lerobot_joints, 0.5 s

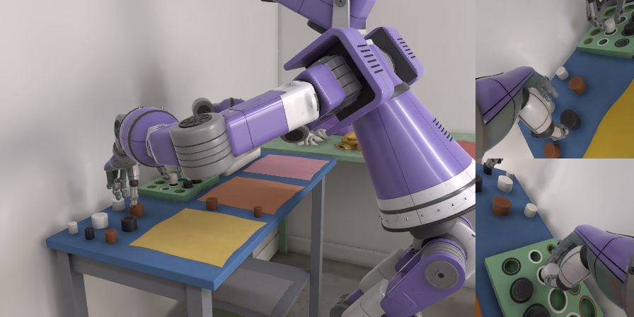R joints 79 9 -45 72 39 -69 2, 627 26 59, 0 0 -100, 78 62 0, 20, tips 14 27 125, 24 61 126, 6 63 125, -10 43 56. L joints 82 67 -61 99 70 -52 10, 553 302 87, 0 0 -100, -93 37 0, 55, tips 15 -12 124, 24 -82 125, 6 -82 125, -10 -40 66. Torso joints 412. Base. Camera -226 1071 484, 49 -83 -27, -86 -50 -2
{"right_j1.pos": 79.1, "right_j2.pos": 8.5, "right_j3.pos": -44.9, "right_j4.pos": 72.1, "right_j5.pos": 39.1, "right_j6.pos": -68.9, "right_j7.pos": 1.7, "right_grip.pos": 21, "right_thumb_x.pos": 14.5, "right_thumb_y.pos": 27.4, "right_thumb_z.pos": 124.8, "right_index_x.pos": 24.3, "right_index_y.pos": 61.2, "right_index_z.pos": 126.1, "right_middle_x.pos": 5.8, "right_middle_y.pos": 63.1, "right_middle_z.pos": 124.8, "right_ring_x.pos": -9.9, "right_ring_y.pos": 42.9, "right_ring_z.pos": 55.7, "left_j1.pos": 81.7, "left_j2.pos": 66.6, "left_j3.pos": -60.7, "left_j4.pos": 99.0, "left_j5.pos": 70.2, "left_j6.pos": -51.5, "left_j7.pos": 9.6, "left_grip.pos": 58, "left_thumb_x.pos": 15.0, "left_thumb_y.pos": -11.9, "left_thumb_z.pos": 124.4, "left_index_x.pos": 23.7, "left_index_y.pos": -82.3, "left_index_z.pos": 125.3, "left_middle_x.pos": 6.3, "left_middle_y.pos": -82.2, "left_middle_z.pos": 125.1, "left_ring_x.pos": -10.0, "left_ring_y.pos": -40.3, "left_ring_z.pos": 66.0, "t1.pos": 412.0, "forward.pos": 0.0, "left.pos": 0.0, "turn_left.pos": 0.0}

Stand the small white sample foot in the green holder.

{"right_j1.pos": 78.3, "right_j2.pos": 8.3, "right_j3.pos": -45.1, "right_j4.pos": 71.0, "right_j5.pos": 38.7, "right_j6.pos": -67.4, "right_j7.pos": 1.2, "right_grip.pos": 5, "right_thumb_x.pos": 16.5, "right_thumb_y.pos": 44.3, "right_thumb_z.pos": 120.5, "right_index_x.pos": 22.3, "right_index_y.pos": 50.7, "right_index_z.pos": 122.5, "right_middle_x.pos": 5.7, "right_middle_y.pos": 57.8, "right_middle_z.pos": 122.7, "right_ring_x.pos": -9.9, "right_ring_y.pos": 42.9, "right_ring_z.pos": 55.6, "left_j1.pos": 81.7, "left_j2.pos": 66.6, "left_j3.pos": -60.7, "left_j4.pos": 99.1, "left_j5.pos": 70.2, "left_j6.pos": -51.5, "left_j7.pos": 9.6, "left_grip.pos": 58, "left_thumb_x.pos": 15.2, "left_thumb_y.pos": -11.7, "left_thumb_z.pos": 124.4, "left_index_x.pos": 23.7, "left_index_y.pos": -82.9, "left_index_z.pos": 125.0, "left_middle_x.pos": 6.3, "left_middle_y.pos": -82.4, "left_middle_z.pos": 125.2, "left_ring_x.pos": -10.3, "left_ring_y.pos": -40.3, "left_ring_z.pos": 66.3, "t1.pos": 412.0, "forward.pos": -0.1, "left.pos": 0.0, "turn_left.pos": 0.0}
